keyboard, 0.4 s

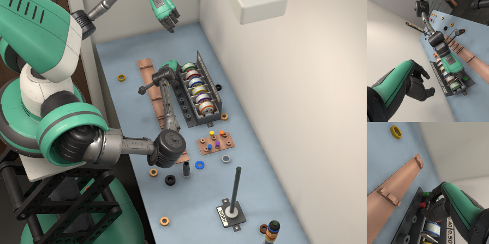R -35 1485 1310, 44 87 22, -33 -7 94, 11, tips 15 29 124, 16 62 126, 5 47 106, -10 42 57, -22 41 52. L -51 1254 1369, 39 91 12, -30 1 95, 16, tips 15 -25 124, 15 -68 126, 6 -44 74, -10 -40 66, -21 -39 60. Base. Camera 1540, 0 80 60, 100 0 0

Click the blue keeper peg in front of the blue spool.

R> d22 r18 s54 middle 0 -1 -17 ring 0 0 3 little 0 -1 3
